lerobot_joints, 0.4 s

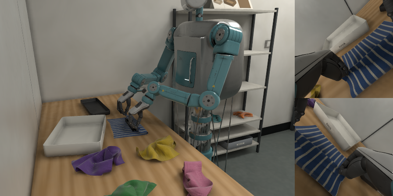R joints 12 27 -35 109 3 -70 42, 436 -178 47, 0 0 -100, 100 0 0, 0, tips 13 42 123, 17 53 125, 3 53 124. L joints 18 6 -45 97 -12 -77 47, 440 40 47, 0 0 -100, -100 0 0, 0, tips 14 -45 122, 19 -56 125, 4 -53 124. Torso joints 377. Base. Camera 800 1097 532, -36 -89 -29, -92 38 -2
{"right_j1.pos": 12.4, "right_j2.pos": 26.8, "right_j3.pos": -35.0, "right_j4.pos": 108.9, "right_j5.pos": 3.1, "right_j6.pos": -70.4, "right_j7.pos": 41.7, "right_grip.pos": 0, "right_thumb_x.pos": 12.8, "right_thumb_y.pos": 41.6, "right_thumb_z.pos": 123.4, "right_index_x.pos": 17.3, "right_index_y.pos": 52.9, "right_index_z.pos": 125.1, "right_middle_x.pos": 3.4, "right_middle_y.pos": 52.6, "right_middle_z.pos": 124.2, "left_j1.pos": 18.5, "left_j2.pos": 6.4, "left_j3.pos": -45.3, "left_j4.pos": 97.5, "left_j5.pos": -12.1, "left_j6.pos": -77.0, "left_j7.pos": 46.9, "left_grip.pos": 0, "left_thumb_x.pos": 14.0, "left_thumb_y.pos": -44.6, "left_thumb_z.pos": 122.2, "left_index_x.pos": 19.0, "left_index_y.pos": -55.7, "left_index_z.pos": 125.1, "left_middle_x.pos": 3.8, "left_middle_y.pos": -52.5, "left_middle_z.pos": 123.6, "t1.pos": 376.7, "forward.pos": 0.0, "left.pos": 0.0, "turn_left.pos": 0.0}

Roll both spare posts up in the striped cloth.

{"right_j1.pos": 14.7, "right_j2.pos": 25.6, "right_j3.pos": -35.0, "right_j4.pos": 105.0, "right_j5.pos": 3.9, "right_j6.pos": -68.9, "right_j7.pos": 40.6, "right_grip.pos": 0, "right_thumb_x.pos": 17.8, "right_thumb_y.pos": 64.5, "right_thumb_z.pos": 112.9, "right_index_x.pos": 19.9, "right_index_y.pos": 36.4, "right_index_z.pos": 117.0, "right_middle_x.pos": 4.7, "right_middle_y.pos": 46.5, "right_middle_z.pos": 121.2, "left_j1.pos": 20.5, "left_j2.pos": 5.5, "left_j3.pos": -44.4, "left_j4.pos": 93.6, "left_j5.pos": -11.1, "left_j6.pos": -75.0, "left_j7.pos": 46.4, "left_grip.pos": 0, "left_thumb_x.pos": 17.9, "left_thumb_y.pos": -63.8, "left_thumb_z.pos": 113.1, "left_index_x.pos": 19.5, "left_index_y.pos": -39.0, "left_index_z.pos": 118.0, "left_middle_x.pos": 4.7, "left_middle_y.pos": -48.6, "left_middle_z.pos": 121.3, "t1.pos": 376.7, "forward.pos": -0.1, "left.pos": 0.1, "turn_left.pos": 0.0}
